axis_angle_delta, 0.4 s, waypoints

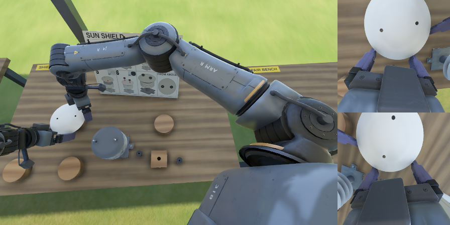R 659 -40 87, 12 33 -94, 94 -33 0, 94. L 656 91 88, 14 -32 -94, -92 -39 0, 94. Camera 193 -47 682, 22 -32 -92, -82 -58 0

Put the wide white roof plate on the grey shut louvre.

right position: -5.4 -0.3 6.0; rotation: 0.39 -0.18 -0.90 1.2
left position: -5.1 -0.8 5.9; rotation: -0.20 0.01 -0.98 1.9
